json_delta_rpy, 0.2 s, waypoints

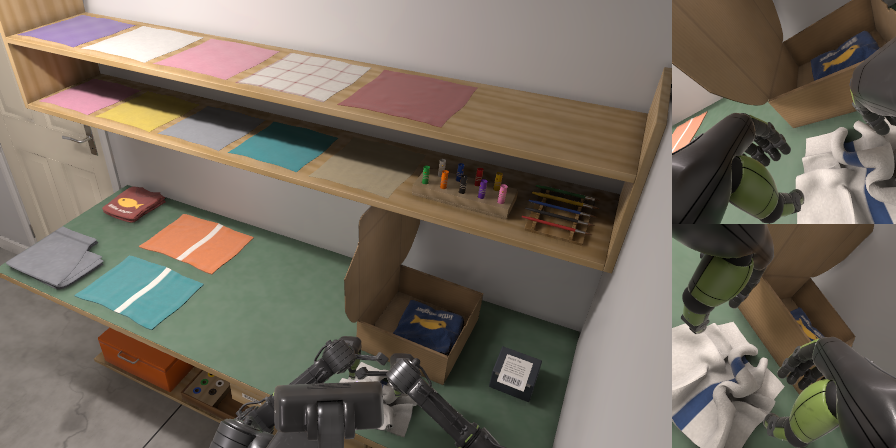R 525 59 142, 13 -1 -99, 92 37 11, 44, tips 14 18 124, 21 76 125, 4 77 125, -13 77 121, -27 79 109. L 519 186 149, 15 -2 -99, -93 -34 -13, 44, tips 14 -18 124, 21 -76 125, 4 -76 126, -13 -76 122, -28 -79 109. Base. Camera -446 -256 1384, 72 38 -58, 46 -89 0

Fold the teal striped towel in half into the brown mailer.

{"right": {"position": {"x": 0.1, "y": 1.2, "z": -0.1}, "rotation": {"roll": -0.1, "pitch": 0.0, "yaw": 0.0}, "grip": 0.46, "thumb": {"thumb_x": 0.2, "thumb_y": 0.2, "thumb_z": 0.0}, "index": {"index_x": -0.1, "index_y": -0.6, "index_z": 0.0}, "middle": {"middle_x": 0.0, "middle_y": 0.1, "middle_z": 0.0}, "ring": {"ring_x": 0.0, "ring_y": -0.5, "ring_z": 0.0}, "little": {"little_x": 0.0, "little_y": -0.7, "little_z": 0.0}}, "left": {"position": {"x": 0.1, "y": 1.3, "z": -0.3}, "rotation": {"roll": -0.1, "pitch": 0.0, "yaw": 0.0}, "thumb": {"thumb_x": 0.2, "thumb_y": -0.6, "thumb_z": 0.0}, "index": {"index_x": -0.1, "index_y": 0.6, "index_z": 0.0}, "middle": {"middle_x": 0.1, "middle_y": 0.6, "middle_z": -0.1}, "ring": {"ring_x": 0.1, "ring_y": 0.7, "ring_z": 0.0}, "little": {"little_x": 0.1, "little_y": 0.4, "little_z": 0.0}}, "base": {"forward": -0.1, "left": 17.8, "turn_left": 0.0}}
